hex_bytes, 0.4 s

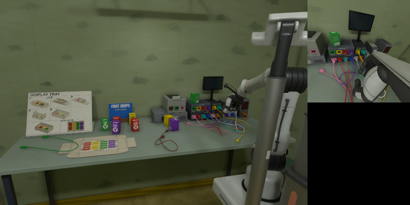R 498 435 1275, -38 91 15, 35 0 94, 10, tips 24 44 154, 25 89 157, 9 62 106, -14 57 94, -30 55 84. Base. Camera 1391, 0 27 96, 100 -1 0

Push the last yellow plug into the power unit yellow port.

6606787D79688074FBEC8800800800800800800800800800800800800800800800800800800
